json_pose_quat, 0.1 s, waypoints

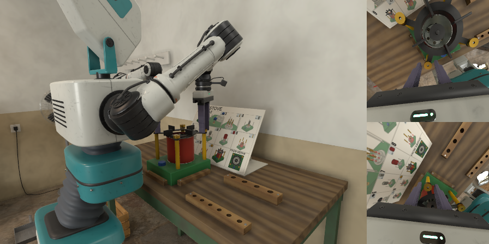R 468 -46 195, 0 0 -100, -91 -42 0, 42. L 320 106 194, 0 0 -100, -35 -93 0, 43. Base. Camera -178 -694 398, 62 76 -18, 77 -64 -3
{"right": {"position": [0.468, -0.046, 0.195], "rotation": [0.002, -0.841, 0.540, 0.000], "gripper": 0.042}, "left": {"position": [0.320, 0.106, 0.194], "rotation": [0.001, 0.984, -0.180, 0.000], "gripper": 0.043}, "base": [0.000, 0.000, 0.000]}

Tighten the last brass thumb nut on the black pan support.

{"right": {"position": [0.457, -0.070, 0.240], "rotation": [0.002, -0.842, 0.539, -0.001]}, "left": {"position": [0.326, 0.130, 0.239], "rotation": [0.000, 0.984, -0.178, -0.001]}}
